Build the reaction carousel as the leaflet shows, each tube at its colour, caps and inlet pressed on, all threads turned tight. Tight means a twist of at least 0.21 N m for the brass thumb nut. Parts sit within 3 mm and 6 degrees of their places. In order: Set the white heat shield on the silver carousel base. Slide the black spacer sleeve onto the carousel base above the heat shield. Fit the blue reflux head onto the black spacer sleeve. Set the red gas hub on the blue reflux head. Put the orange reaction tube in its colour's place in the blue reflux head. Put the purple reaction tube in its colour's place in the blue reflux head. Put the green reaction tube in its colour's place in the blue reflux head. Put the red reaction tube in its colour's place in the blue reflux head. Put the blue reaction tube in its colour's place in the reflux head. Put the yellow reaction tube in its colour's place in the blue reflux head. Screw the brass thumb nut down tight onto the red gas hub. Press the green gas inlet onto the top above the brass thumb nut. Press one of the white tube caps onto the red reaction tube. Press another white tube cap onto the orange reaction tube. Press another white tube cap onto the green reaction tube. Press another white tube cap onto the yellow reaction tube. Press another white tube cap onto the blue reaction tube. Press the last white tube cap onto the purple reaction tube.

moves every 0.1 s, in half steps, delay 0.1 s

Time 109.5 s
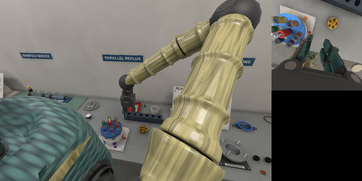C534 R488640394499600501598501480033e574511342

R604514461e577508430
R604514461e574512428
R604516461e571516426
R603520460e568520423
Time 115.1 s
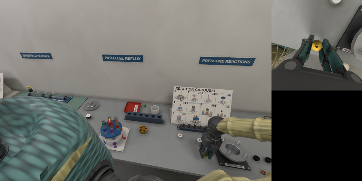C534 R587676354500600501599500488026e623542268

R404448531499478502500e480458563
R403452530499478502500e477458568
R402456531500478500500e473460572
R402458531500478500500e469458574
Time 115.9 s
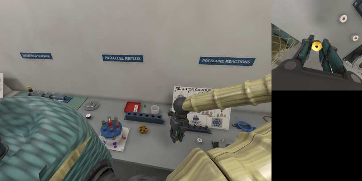C534 R546656367500600500598500521026e609524300

R399462532500480500500e448468579
R399464532500480503500e445470576
R399466532500478503500e444474575
R398468533500478503500e442478574
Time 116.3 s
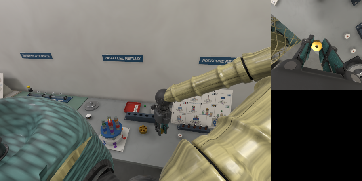C534 R524648374500600500593500536026e597517318

R398468533502478501500e436480572
R398468533500478500500e436482569
R398470533499478502500e434484568
R398474533500478503500e434488565
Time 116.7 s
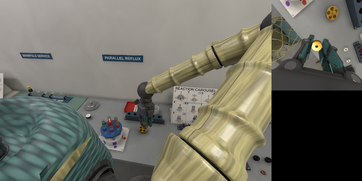C534 R502642381501600500586499551026e583512333

R398476533502478501500e430492563
R396478532502478501500e426494562
R395480534500478500500e426498562
R395484534500480500500
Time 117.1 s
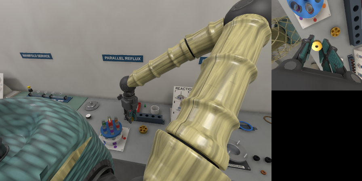C534 R480637388501600500576500565026e567511347

R396490532500482503500
R406494529500486503500
R418500526502490501500e436514545
R438504519
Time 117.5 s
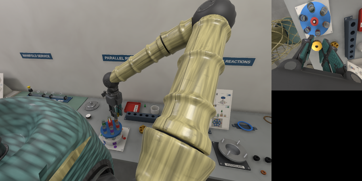C534 R459635394500600499568500574026e551512359

R459504512
R481502506
R494500501
hold
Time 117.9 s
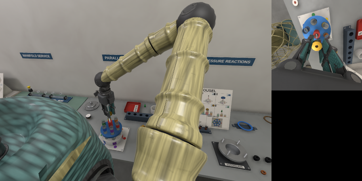C534 R451635397500600500567500574026e546513362

hold
hold
hold
hold
R501500498
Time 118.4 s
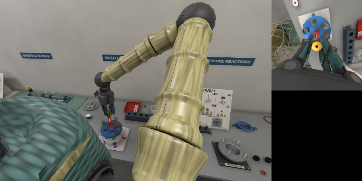C534 R451635397500600500567500574026e546513362

hold
R500500500
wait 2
Re512516504
Re528540509
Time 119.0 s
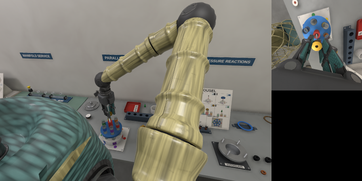C534 R451636397500600500567500574026e547514362

Re536554512
R500500500e539560512
R498500499500498500500e536562512
Re534564511
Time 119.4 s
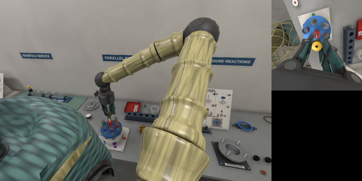C534 R451636397500600500567500575026e555527364

Re533564510
Re528564509
hold
hold
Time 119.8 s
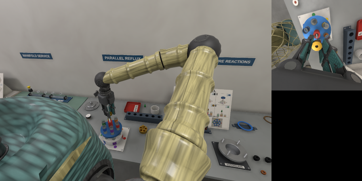C534 R452636397500600500566500575026e560538366

hold
hold
hold
R491512506e494514508
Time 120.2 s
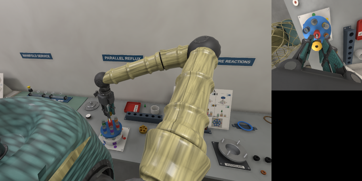C534 R451636397500600500566500575026e560538366

R483522510
R484530508
R494530505
R500528500
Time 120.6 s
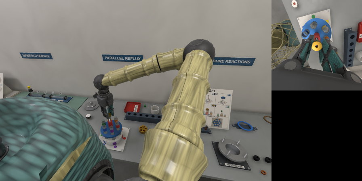C534 R449642398500600500566500575026e557542369

R501524498e501520506
R500524497
R498526499
R500526500
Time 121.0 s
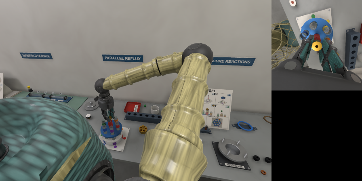C534 R449647398500600500566500575026e557545370

R500522500
R500514500
hold
hold
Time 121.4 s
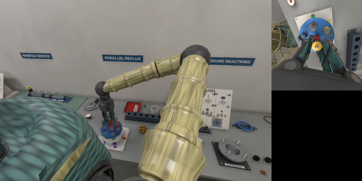C534 R449650398500600500566500575026e556547371

R500502500500526500500e503502500
R500502500500556500500
R500502500500582500500e497492500
R500502500500598500500e497494500
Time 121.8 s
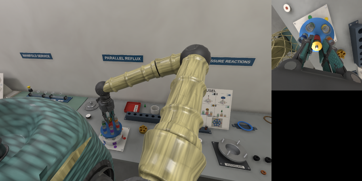C534 R449650398500600500584500555026e556546371

R500502500500606500500
R500502500500606500500e494482498
R500502500501606498500e493488500
R500502500501606498500
